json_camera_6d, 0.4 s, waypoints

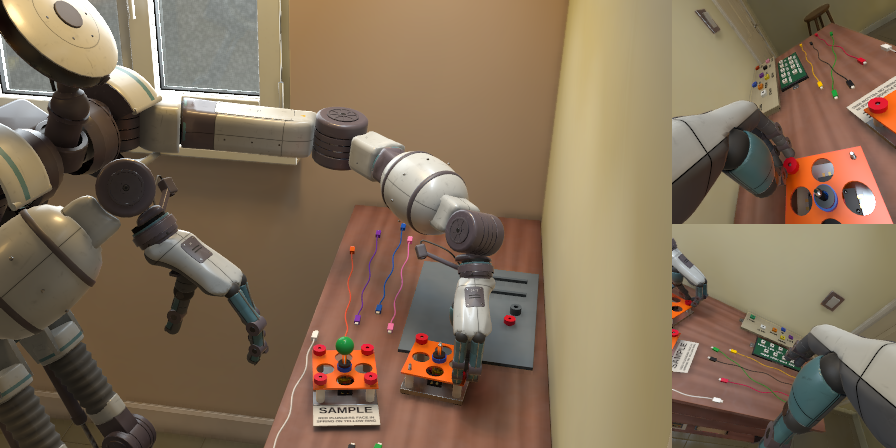R -177 162 1322, -1 89 45, 92 19 -35, 119, tips 21 -14 152, 30 130 154, 6 130 155. L 235 267 1666, -1 90 43, -1 -43 90, 2, tips 13 -50 150, 35 -77 156, 9 -68 153. Base. Camera 1059, 1 -89 -45
{"right": {"position": [-0.177, 0.162, 1.322], "rotation": [0.399, -0.409, 0.821, 0.917, 0.187, -0.353], "gripper": 0.119, "thumb": [0.021, -0.014, 0.152], "index": [0.030, 0.130, 0.154], "middle": [0.006, 0.130, 0.155]}, "left": {"position": [0.235, 0.267, 1.666], "rotation": [-1.000, -0.001, -0.013, -0.011, -0.430, 0.903], "gripper": 0.002, "thumb": [0.013, -0.050, 0.150], "index": [0.035, -0.077, 0.156], "middle": [0.009, -0.068, 0.153]}, "base": [0.000, 0.000, 0.000]}

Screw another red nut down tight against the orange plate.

{"right": {"position": [-0.177, 0.161, 1.322], "rotation": [0.399, -0.409, 0.821, 0.917, 0.187, -0.353], "gripper": 0.119, "thumb": [0.021, -0.014, 0.152], "index": [0.030, 0.130, 0.154], "middle": [0.006, 0.130, 0.155]}, "left": {"position": [0.236, 0.268, 1.667], "rotation": [-1.000, -0.001, -0.016, -0.014, -0.432, 0.902], "gripper": 0.010, "thumb": [0.021, -0.039, 0.153], "index": [0.034, -0.078, 0.155], "middle": [0.009, -0.078, 0.154]}, "base": [0.000, 0.000, 0.000]}
